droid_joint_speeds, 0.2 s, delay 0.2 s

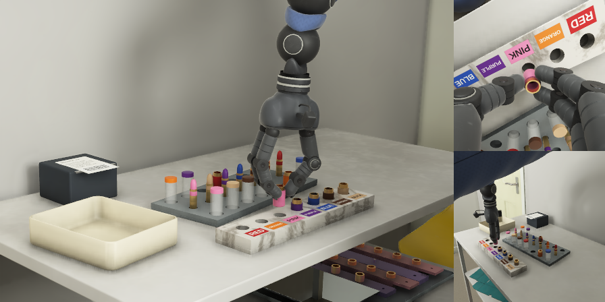R joints 111 18 -109 118 -68 8 143, 624 49 82, 5 5 -100, 69 72 7, 11, tips 0 -17 176, 15 16 177, -15 17 178. Torso joints 571. Camera 67 1276 472, 47 -85 -24, -87 -49 2

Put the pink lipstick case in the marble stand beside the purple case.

[0.00, 0.00, 0.00, 0.00, 0.00, 0.00, 0.00, 1.00, 0.000, -0.011, 0.002, 0.000, 0.007, -0.003, 0.000, 0.007, 0.001, 0.000]
